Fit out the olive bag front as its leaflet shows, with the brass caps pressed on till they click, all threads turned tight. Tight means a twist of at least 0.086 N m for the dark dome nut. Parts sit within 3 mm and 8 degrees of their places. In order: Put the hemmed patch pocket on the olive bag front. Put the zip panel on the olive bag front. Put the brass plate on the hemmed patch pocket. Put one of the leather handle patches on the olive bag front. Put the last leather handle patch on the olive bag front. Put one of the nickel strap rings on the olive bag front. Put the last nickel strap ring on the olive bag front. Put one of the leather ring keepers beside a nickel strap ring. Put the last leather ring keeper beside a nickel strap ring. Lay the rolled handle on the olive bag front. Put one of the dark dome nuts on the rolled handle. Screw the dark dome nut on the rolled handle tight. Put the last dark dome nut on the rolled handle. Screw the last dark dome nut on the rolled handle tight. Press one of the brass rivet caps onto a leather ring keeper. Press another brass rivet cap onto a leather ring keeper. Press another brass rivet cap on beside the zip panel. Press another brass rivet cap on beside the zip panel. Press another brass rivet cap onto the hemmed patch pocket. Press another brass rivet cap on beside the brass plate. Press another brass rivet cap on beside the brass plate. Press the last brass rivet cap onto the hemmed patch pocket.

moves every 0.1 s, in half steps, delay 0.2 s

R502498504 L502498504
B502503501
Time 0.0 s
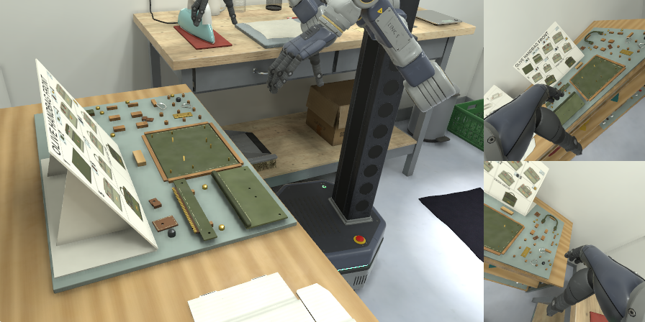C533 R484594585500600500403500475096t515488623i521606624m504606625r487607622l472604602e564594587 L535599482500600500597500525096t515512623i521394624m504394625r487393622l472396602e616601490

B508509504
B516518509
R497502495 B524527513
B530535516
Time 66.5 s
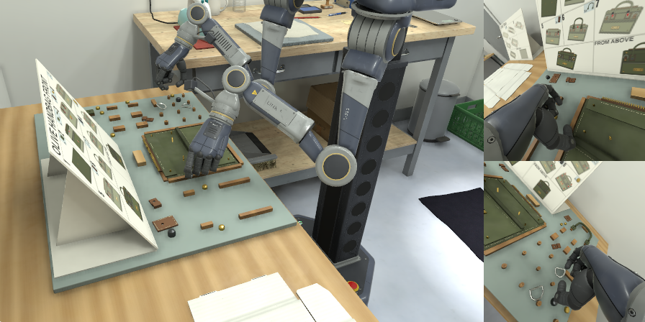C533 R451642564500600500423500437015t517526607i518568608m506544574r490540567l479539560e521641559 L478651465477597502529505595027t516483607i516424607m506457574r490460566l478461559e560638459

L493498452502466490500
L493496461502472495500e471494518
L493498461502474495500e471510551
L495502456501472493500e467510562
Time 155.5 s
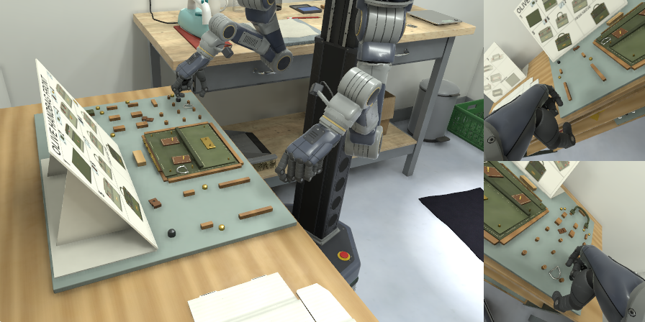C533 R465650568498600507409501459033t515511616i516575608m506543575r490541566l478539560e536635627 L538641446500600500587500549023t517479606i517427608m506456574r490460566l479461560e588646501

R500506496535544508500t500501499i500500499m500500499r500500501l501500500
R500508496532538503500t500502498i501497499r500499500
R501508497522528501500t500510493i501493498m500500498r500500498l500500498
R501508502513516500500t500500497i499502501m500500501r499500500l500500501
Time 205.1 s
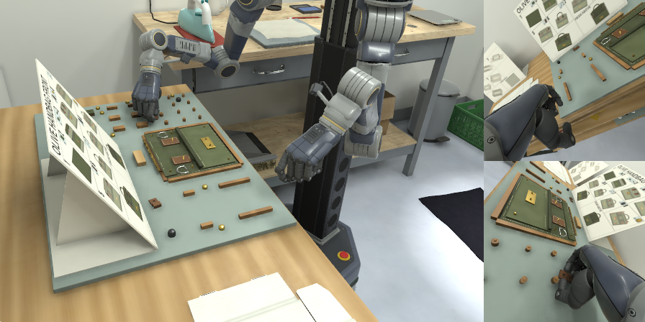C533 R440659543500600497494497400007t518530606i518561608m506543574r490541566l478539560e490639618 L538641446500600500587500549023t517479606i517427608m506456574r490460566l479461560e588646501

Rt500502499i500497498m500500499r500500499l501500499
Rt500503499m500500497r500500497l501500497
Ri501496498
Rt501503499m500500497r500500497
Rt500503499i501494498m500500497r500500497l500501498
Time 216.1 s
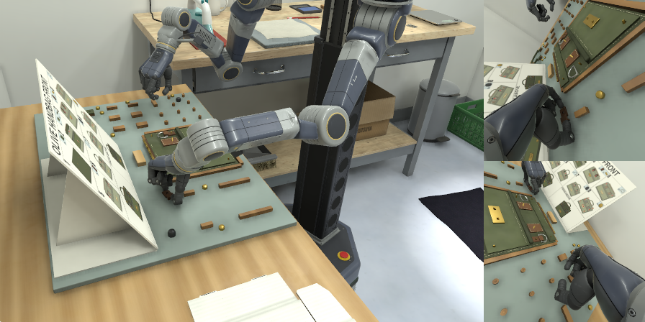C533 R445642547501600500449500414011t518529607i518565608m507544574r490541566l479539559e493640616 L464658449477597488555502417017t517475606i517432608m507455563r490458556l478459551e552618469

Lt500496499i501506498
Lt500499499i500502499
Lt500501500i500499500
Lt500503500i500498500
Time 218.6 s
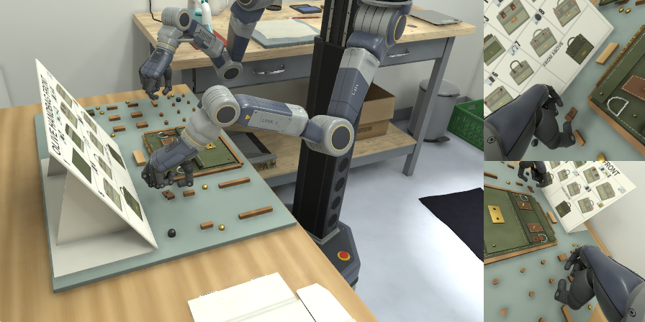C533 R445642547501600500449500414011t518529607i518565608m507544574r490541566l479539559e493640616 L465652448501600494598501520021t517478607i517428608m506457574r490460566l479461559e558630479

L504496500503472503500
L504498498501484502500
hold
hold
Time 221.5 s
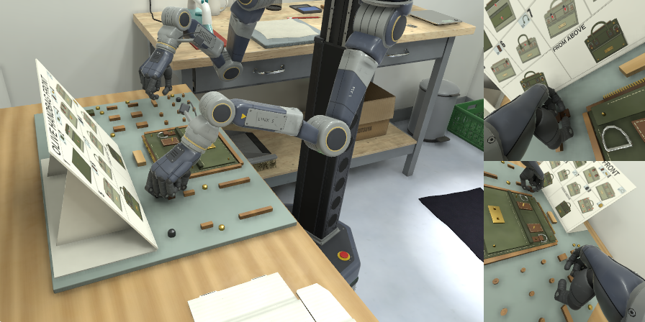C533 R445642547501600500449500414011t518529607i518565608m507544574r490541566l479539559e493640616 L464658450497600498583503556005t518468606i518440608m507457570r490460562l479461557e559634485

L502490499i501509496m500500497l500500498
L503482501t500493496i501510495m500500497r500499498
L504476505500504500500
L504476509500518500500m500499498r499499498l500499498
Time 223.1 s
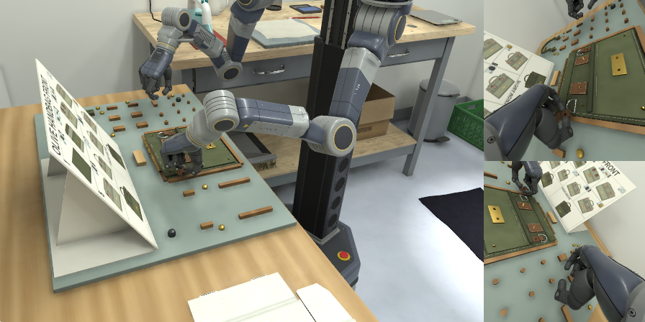C533 R445642547501600500449500414011t518529607i518565608m507544574r490541566l479539559e493640616 L471653468499600501582501443006t518468607i518440609m507455563r490458556l478459551e559628476

L514498531500558500500
L512498521500542500500
L509500515500528500500
L506500508500514500500
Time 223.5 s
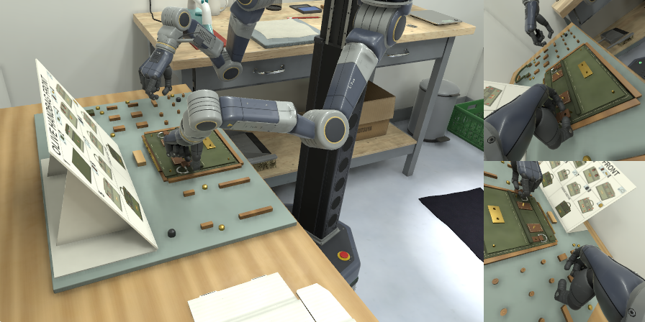C533 R445642547501600500449500414011t518529607i518565608m507544574r490541566l479539559e493640616 L474653474500600500549500413006t518468607i518440609m507455563r490458556l478459551e553623473

hold
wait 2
L502502499500498500500
L503504501500496500500
L503508501
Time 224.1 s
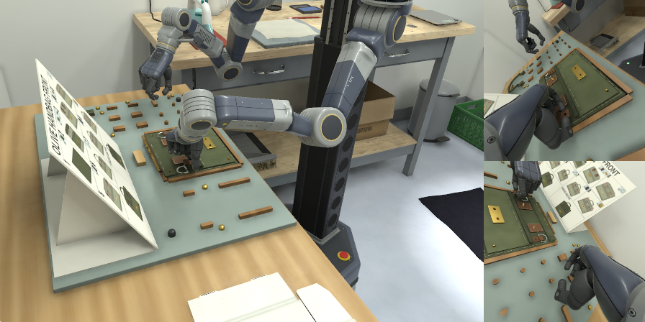C533 R445642547501600500449500414011t518529607i518565608m507544574r490541566l479539559e493640616 L475653476500600500541500409006t518468607i518440609m507455563r490458556l478459551e551621473

L503510501500498500500
L503510501
L500508500
L500504500
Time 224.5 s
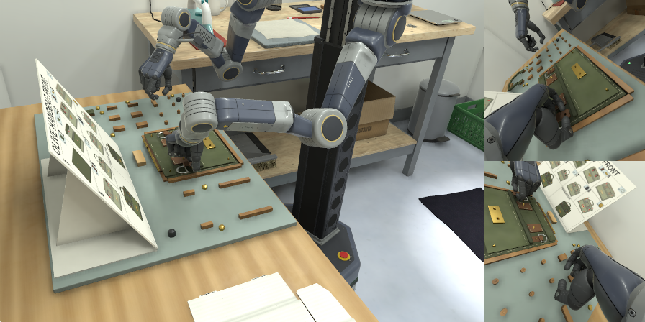C533 R445642547501600500449500414011t518529607i518565608m507544574r490541566l479539559e493640616 L475654476500600500542500409006t518468607i518440609m507455563r490458556l478459551e552622473

L503502501
hold
hold
hold
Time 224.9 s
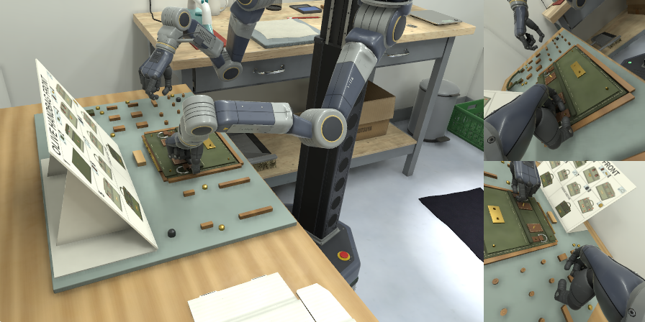C533 R445642547501600500449500414011t518529607i518565608m507544574r490541566l479539559e493640616 L475656476501600500543500410006t518468607i518440609m507455563r490458556l478459551e552622473

Lt500497498i501505497
Lt500499500i500501500
Lt500502500i500498500
Lt500504501i500497500
Lt500504500i500496500
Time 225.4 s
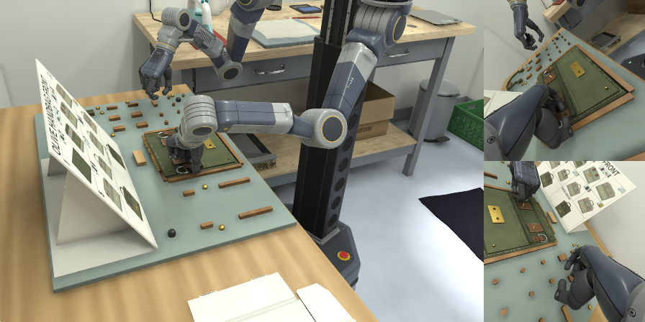C533 R445642547501600500449500414011t518529607i518565608m507544574r490541566l479539559e493640616 L475656476500600500543500410006t518468607i518440609m507455563r490458556l478459551e552622473

Lt500501500i499496500m500501505r500500503l500500503
Li499498499m500501506r500501504l500501503
Lm500500506r500502507l501502506
Lm500500506r500501504l500501504
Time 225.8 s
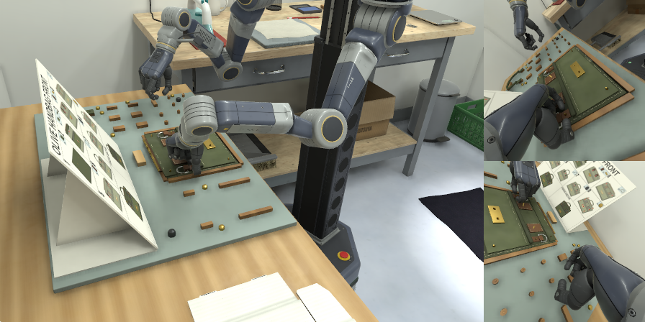C533 R445642547501600500449500414011t518529607i518565608m507544574r490541566l479539559e493640616 L475656476500600500543500410011t518472607i518435609m507456565r490458557l478459552e552622473

Lm500500505r500500504l500500503
Lm500501505r500500502l500500502
Lr500500502
Lr500500502
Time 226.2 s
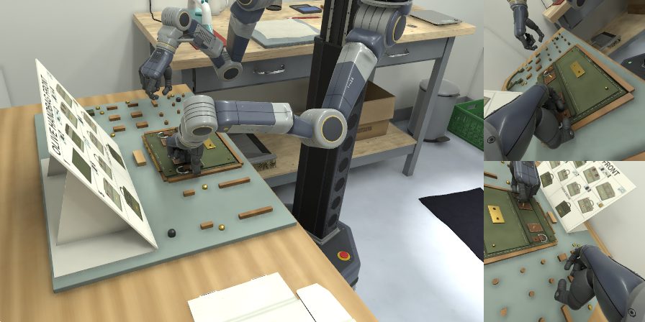C533 R445642547501600500449500414011t518529607i518565608m507544574r490541566l479539559e493640616 L475656476500600500543500409010t518471607i517435608m507456572r490459563l478460557e552622473

Rt500500501i500501502m500500501 Lr500500502l501500501
Rt500493508i499509510m499501512
Rt501480516i501524517m498513534 Lr500501501
Rt501467516i503533514m499544548 Ll500501501
Rt500468509i506529506m500558539
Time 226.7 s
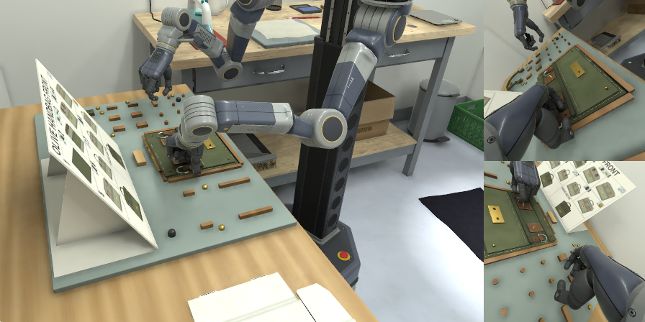C533 R445642547501600500449500414013t518528609i517568611m506543576r490541566l479539559e493640616 L475656476500600500543500409010t518471607i517435608m507457574r490459566l479460559e552622473

Rt498478501i506516500m502550518
Rt496490498i504507499m501526502
Rm501510499
Rm500503499
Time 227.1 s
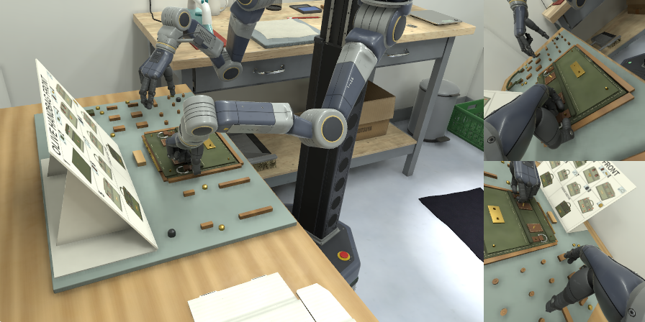C533 R445642547501600500449500414096t518490624i523605625m506601626r490541566l479539559e493640616 L475656476500600500543500409010t518471607i517435608m507457574r490460566l479461560e552622473

R494500496t499509501i500492501m500492500 L502496499
R477500489t500511501i500484501m500488500 L502490499
R452502478500498500500t500514501m500488500 L504484500500498500500
R423504467501496502500t500512500i500489500m500488500 L506478499500496500500
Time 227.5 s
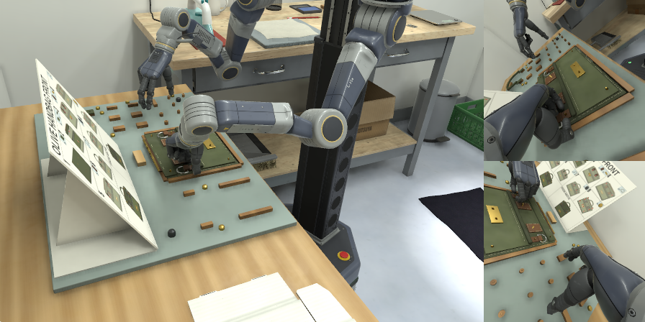C533 R443642547501600500449500414093t515493624i524601625m506602625r490541566l479539559e492640617 L475656476500600500543500409010t518471607i517435608m507457574r490460566l479461560e552622473

R405504458501494502500t500512500i500488500m500488500e411454497 L521474493500486500500
R397502453498494501500t500512500i500488500m500488500e410448487 L544474480500470500500
R393502450498496501500t500512500i500488500m500488500e417448473 L568480471500452500500
R393502450499496503500t500511500i500488500m500488500e422448461 L584484463501438502500
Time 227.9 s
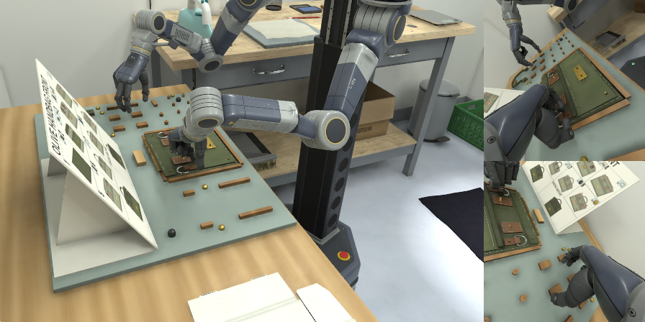C533 R425643539501600501452501412061t515508625i524583625m506586625r490541566l479539559e476633617 L478651474500600500550500413010t518471607i517435608m507457574r490460566l479461560e554623473

R391504451499496503500t500509500i500488500m500488500e430446453 L593486459500432500500
R390504452498496501500t500509500i500495500m500489500 L597486457500430500500
R393504455499496503500t500509500i500495500m500495500 L595486458500430500500
R401504458499496503500t500504500m500496500 L593488459501432497500
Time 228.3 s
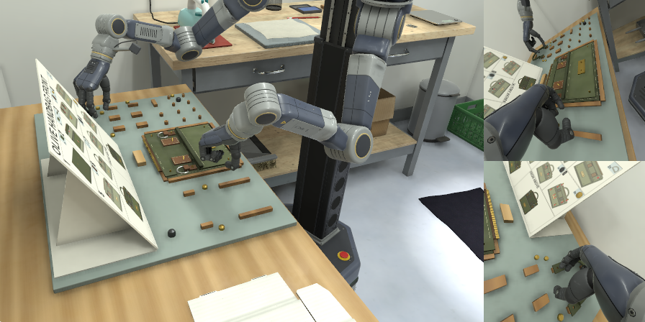C533 R401644527502600501455501411034t515521625i524569626m506571626r490541566l479539559e458620608 L496647466499600500584501446010t518471607i517435608m507457574r490460566l479461560e571635479

R417504464499496503500i500499500m500499500 L593488457501432497500
R439502473t500505499i499496499m500495499 L594486456499432498500
R462500485499498503500t500502500i500499500m500499500 L593486459499432498500
R485500496 L590488461499434498500
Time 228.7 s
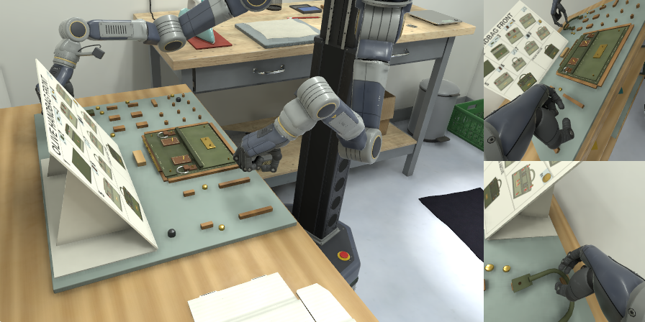C533 R380645518502600501458501409025t515526625i524566626m506566626r490541566l479539559e447607593 L517644457499600501600501497010t518471607i517435608m507457574r490460566l479461560e583643492

R498500501 L577490466499444498500
L554492475499460498500
L533496485501476497500
L515498493
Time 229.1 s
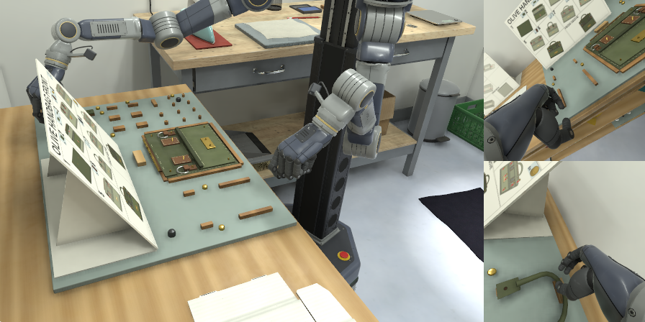C533 R377645516501600500459501409022t515529625i524565626m506565625r490541566l479539559e446603587 L535642449499600500590501543010t518471607i517435608m507457574r490460566l479461560e587646502

L504500498500498500500
hold
hold
hold
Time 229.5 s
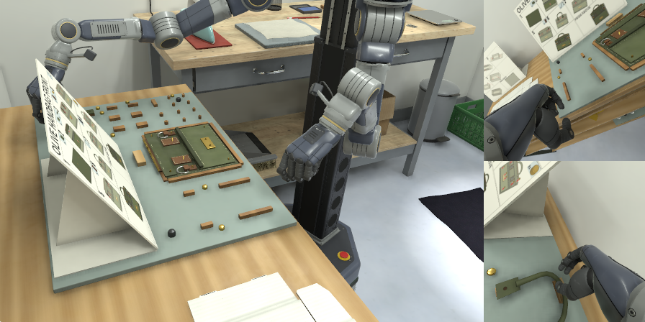C533 R377646516501600500459501409022t515528625i524565626m506565625r490541566l479539559e446603588 L538642447500600500587500549010t518471607i517435608m507457574r490460566l479461560e588646503

hold
R504498500
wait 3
R505504497
R511510495
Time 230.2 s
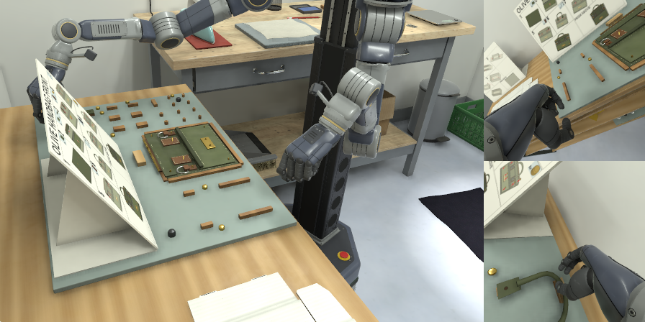C533 R377646516501600500458501409022t515528625i524565626m506565625r490541566l479539559e446604588 L538642447500600500587500549010t518471607i517435608m507457574r490460566l479461560e588646503

R511518495499500503500
R507520497
R505518497
R504510500
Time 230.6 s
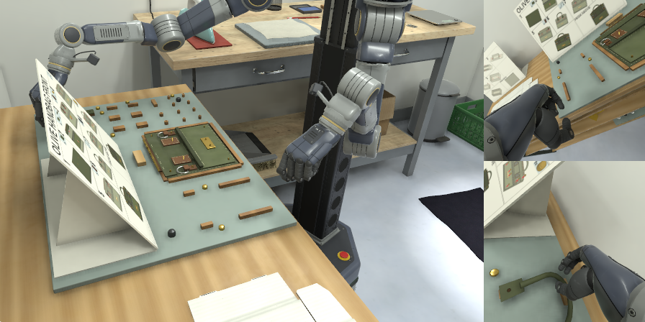C533 R378648515500600500458500409022t515528625i524565626m506565625r490541566l479539559e447606588 L538642447500600500587500549010t518471607i517435608m507457574r490460566l479461560e587646503

R503504501
hold
hold
Rt500504500i500495500m500495500
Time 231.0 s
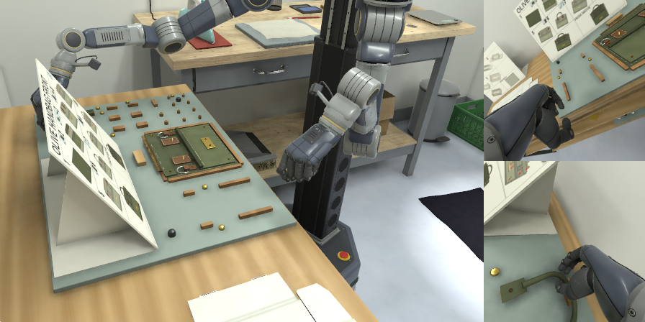C533 R379651515500600500458500409022t515528625i524565626m506565625r490541566l479539559e447607588 L538642447500600500587500549010t518471607i517435608m507457574r490460566l479461560e587646503

Rt500505500
Rt500505500i500494500m500494500
Rt500505500i500494500m500494500
Rt500505500i500494500m500495500
Rt500505500m500494500
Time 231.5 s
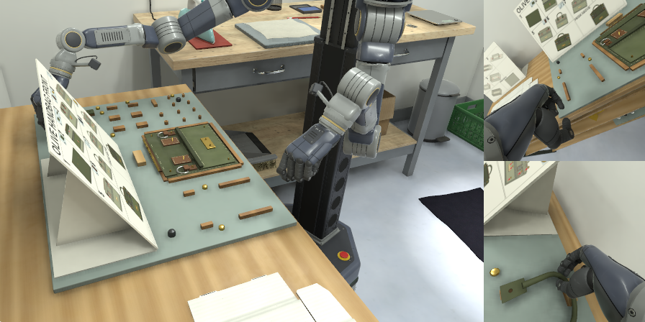C533 R379651515500600500458500409013t515533625i524560626m506560626r490541566l479539559e447607588 L538642447500600500587500549010t518471607i517435608m507457574r490460566l479461560e588646503

Rt500505499i499497499m500498499
Rt501513495i498493497m500495496r500500498l500500499
Rt502521492i497490496m499491495r500500497l500500497
Rt502522491i498489496m499490495
Rt502522491i498488495m499489495r499500497
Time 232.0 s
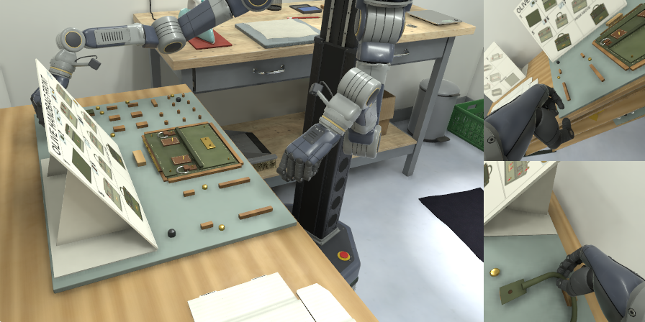C533 R379651515500600500458500409006t515535625i524557626m506557625r490541565l479539559e447607588 L538642447500600500587500549010t518471607i517435608m507457574r490460566l479461560e588646503

Rr499500497l501501498
Rl501501498
Rr500500497l501501498
Rm500490495l500500498
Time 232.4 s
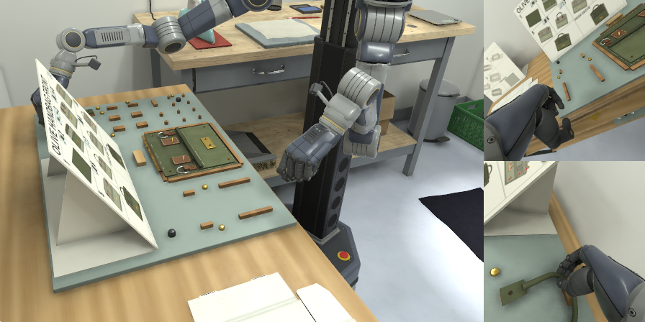C533 R379651515500600500458500409005t515536624i524556625m506556625r490541561l479540555e447607588 L538642447500600500587500549010t518471607i517435608m507457574r490460566l479461560e587646503

Rr500501497l500500498
R503496501
R503492501i497489496r500501498l500501498
R501484502
R503480501
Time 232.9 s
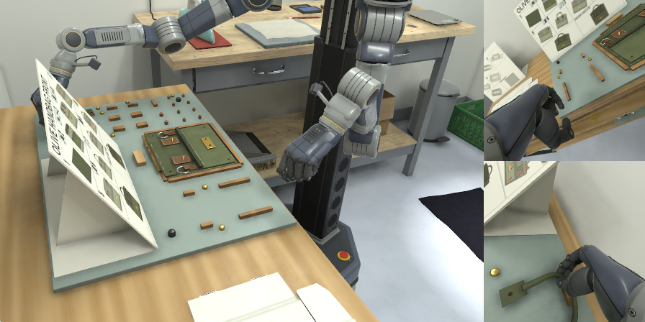C533 R379651515500600500458500409005t515536624i524556625m507556625r490541558l479540553e447607588 L538642447500600500587500549010t518471607i517435608m507457574r490460566l479461560e587646503

R503478501t503522491r500501499l500501499
R503478501e493486503
R503482501
R503488501
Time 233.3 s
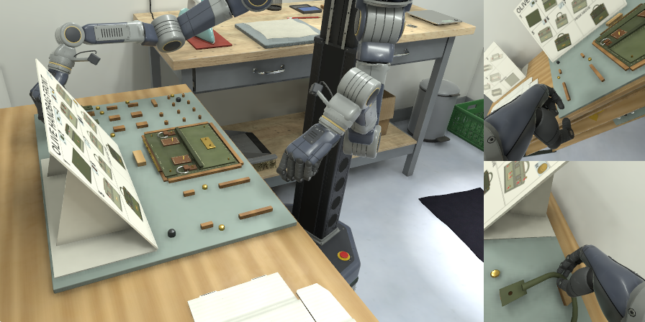C533 R379647515500600500458500409005t515536624i524556626m507556625r490542556l478542551e447606588 L538642447500600500587500549010t518471607i517435608m507457574r490460566l479461560e588646503

hold
hold
hold
R513498500
R528498498
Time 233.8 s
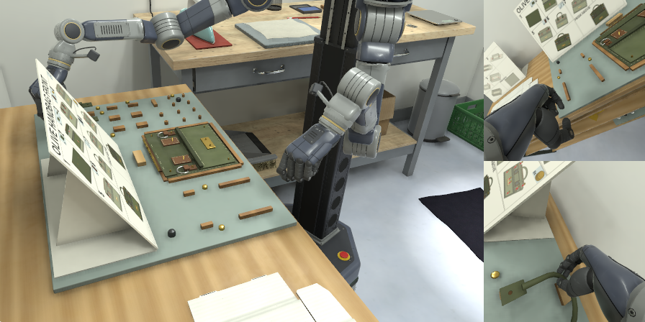C533 R379645515500600500458500409005t515536624i524556626m507556625r490542556l478542551e446604589 L538642447500600500587500549010t518471607i517435608m507457574r490460566l479461560e588646503

R547498498
R565498497
R583498494
R600498493
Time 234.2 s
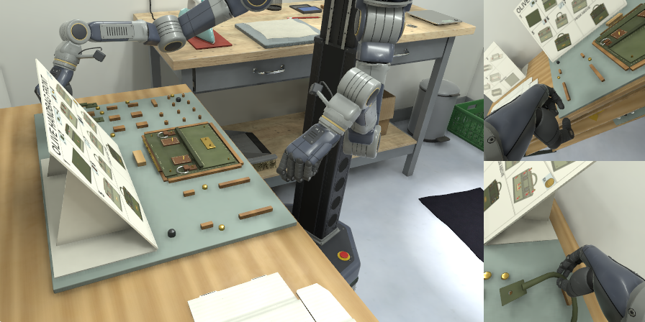C533 R384645515500600500458500409005t515536624i524556626m507556625r490542556l478542551e448608592 L538642447500600500587500549010t518471607i517435608m507457574r490460566l479461560e588646503

R611498493501502497500e531542530
R619500491e533540524
R622500492e536538516
R620498488502500499500
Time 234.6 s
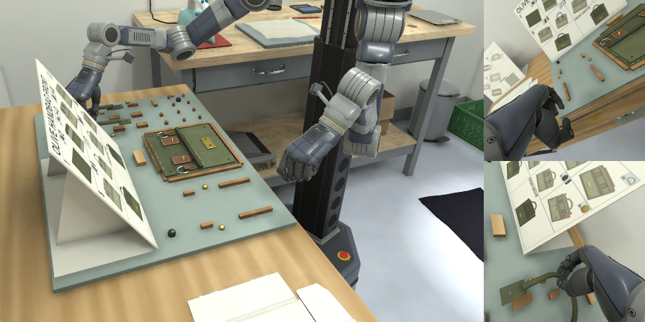C533 R405645513500600500458500409005t515536624i524556626m507556625r490542556l478542551e455618600 L538642447500600500587500549010t518471607i517435608m507457574r490460566l479461560e587646503

R610500480
R595502467
R578502449
R559502433502500499500e485490448
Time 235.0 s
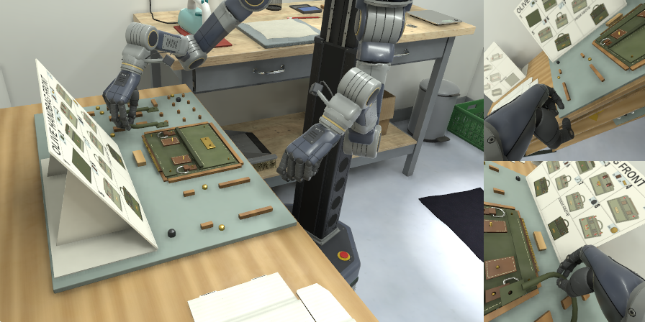C533 R431645511500600500457500410005t515536624i524556626m507556625r490542556l478542551e463626602 L538641447500600500587500549010t518471607i517435608m507457574r490460566l479461560e587646503

R537502419e474478435
R522502410e475474428
R511502415499502498500e481472430
R505502429
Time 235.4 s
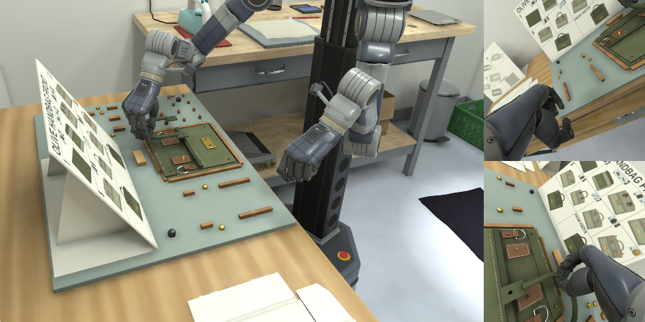C533 R444646496500600501457501410005t515536624i524556626m507556625r490542556l478542551e461625591 L538642447500600500587500549010t518471607i517435608m507457574r490460566l479461560e587646503

R502500448498500501500
R500500467
R499498483
hold
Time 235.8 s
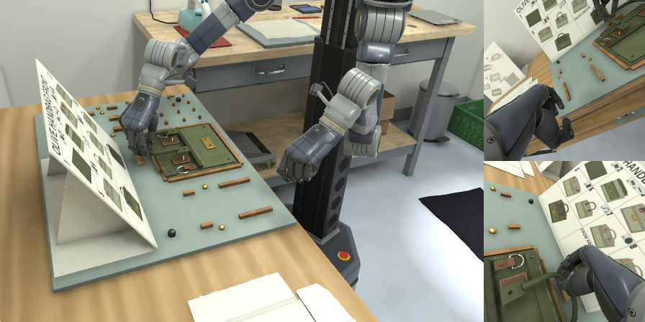C533 R446647480501600502456502410005t515536624i524556626m507556625r490542556l478542551e458620577 L538642447500600500587500549010t518471607i517435608m507457574r490460566l479461560e587646503

R501498502
hold
hold
hold
hold
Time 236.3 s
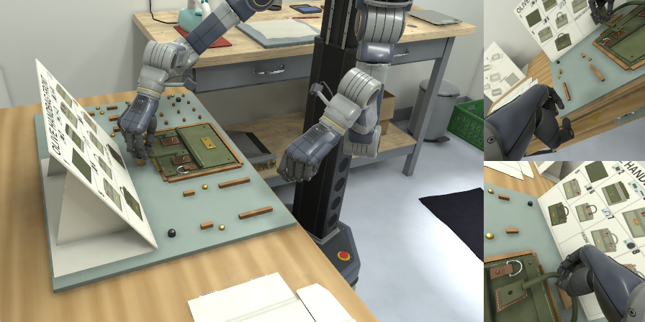C533 R446647478501600501457501410005t515536624i524556626m507556625r490542556l478542551e458619576 L538642447500600500587500549010t518471607i517435608m507457574r490460566l479461560e587646503

hold
R499500503
hold
R501498502
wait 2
R501502502t504521491r500501500
R502506504
R502508504500502500500
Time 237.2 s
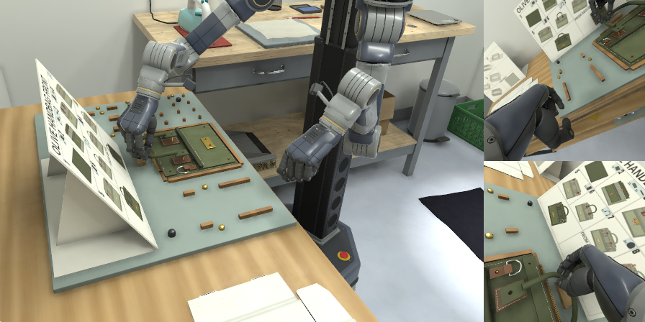C533 R446647478501600501457501410005t515536624i524556626m507556625r490542556l478542551e458619576 L538642447500600500587500549010t518471607i517435608m507457574r490460566l479461560e587646503

R502508504
R503510501
R501510502
R501510502
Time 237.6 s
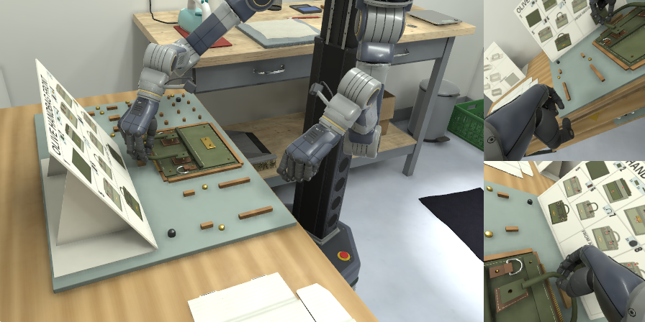C533 R446649478501600501456501410005t516536624i524556626m507556625r490543556l478542551e458620576 L538642447500600500587500549010t518471607i517435608m507457574r490460566l479461560e587646503

R501508502
R501506502
hold
hold
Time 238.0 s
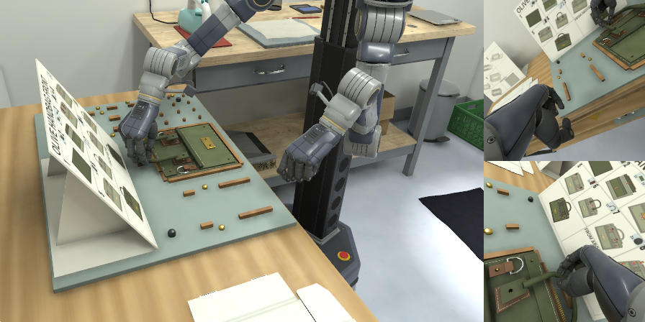C533 R446651478501600501456501410005t516536624i524557626m507556625r490543556l478542551e459621577 L538642447500600500587500549010t518471607i517435608m507457574r490460566l479461560e587646503

R501498502
R501494502
R501490502t502521492
R501486502
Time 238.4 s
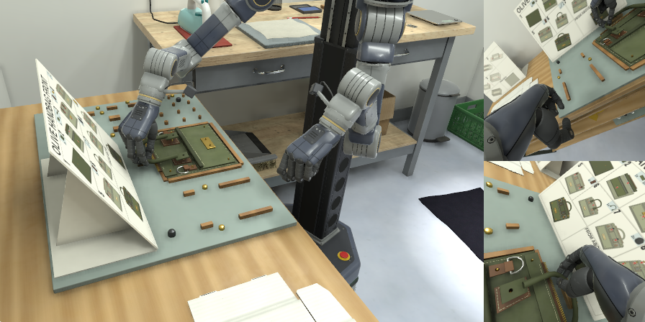C533 R446651478501600501456501410005t516536624i524557626m507556625r490543556l478542551e459621577 L538642447500600500587500549010t518471607i517435608m507457574r490460566l479461560e587646503

R503484501
R503484501
R501488502
R501492502
